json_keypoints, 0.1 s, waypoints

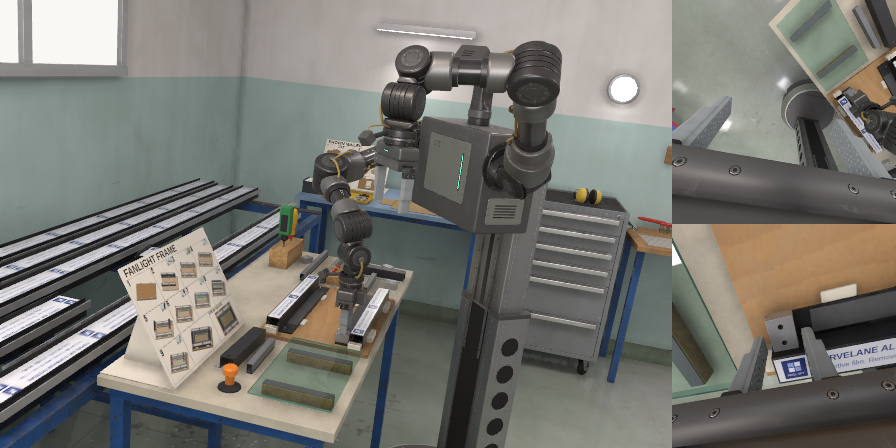R 416 62 880, 1 0 -100, -59 -81 -1, 39. L 488 368 1310, 0 0 -100, 0 -100 0, 110. Base. Camera 1107 1550 1593, -38 -89 -25, -93 36 11
{"right": {"points": [415.0, 61.4, 1000.4, 433.2, 85.5, 880.5, 398.3, 37.9, 880.2]}, "left": {"points": [487.6, 368.3, 1430.1, 487.6, 303.3, 1310.1, 487.6, 433.3, 1310.1]}, "base": [0.0, 0.0, 0.000]}

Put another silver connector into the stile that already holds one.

{"right": {"points": [415.8, 61.3, 1030.4, 433.3, 85.5, 910.4, 398.2, 37.9, 910.3]}, "left": {"points": [487.5, 368.0, 1430.0, 487.5, 303.1, 1309.9, 487.5, 433.1, 1310.0]}, "base": [0.7, 0.0, 0.000]}
